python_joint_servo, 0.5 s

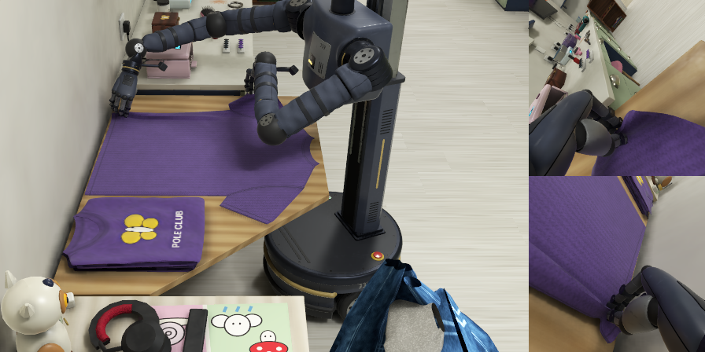R joints 69 44 -71 57 103 -54 -73, 691 -318 751, 27 -11 -96, 37 93 0, 0, tips 14 36 125, 22 50 126, 5 51 126, -12 47 122, -27 49 110. L joints 58 -5 -88 111 53 -62 0, 225 -233 776, 10 -15 -98, 34 94 -11, 0, tips 15 -37 125, 22 -52 126, 4 -51 127, -13 -47 121, -28 -49 109. Torso joints 557. Base. Camera 1021 1668 1859, -33 -75 -57, -92 39 2
right.servo_j([1.204, 0.767, -1.240, 0.998, 1.795, -0.944, -1.268])
right.gripper.move(0.000)
right.move_thumb(0.014, 0.036, 0.125)
right.move_index(0.022, 0.050, 0.126)
right.move_middle(0.005, 0.051, 0.126)
right.move_ring(-0.012, 0.047, 0.122)
right.move_little(-0.027, 0.049, 0.110)
left.servo_j([1.017, -0.088, -1.528, 1.940, 0.917, -1.088, 0.007])
left.gripper.move(0.000)
left.move_thumb(0.015, -0.037, 0.125)
left.move_index(0.022, -0.052, 0.126)
left.move_middle(0.004, -0.051, 0.127)
left.move_ring(-0.013, -0.047, 0.121)
left.move_little(-0.028, -0.049, 0.109)
torso.move(0.557)
base.move(0.000, 0.000, 0.000)

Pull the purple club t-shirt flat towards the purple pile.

right.servo_j([1.258, 0.749, -1.287, 1.021, 1.718, -0.969, -1.187])
right.move_thumb(0.020, 0.075, 0.105)
right.move_index(0.018, 0.028, 0.115)
right.move_middle(0.005, 0.038, 0.119)
right.move_ring(-0.012, 0.048, 0.122)
left.servo_j([1.106, -0.008, -1.495, 2.032, 1.002, -1.034, 0.044])
left.move_thumb(0.020, -0.077, 0.105)
left.move_index(0.018, -0.029, 0.115)
left.move_middle(0.005, -0.037, 0.119)
torso.move(0.558)
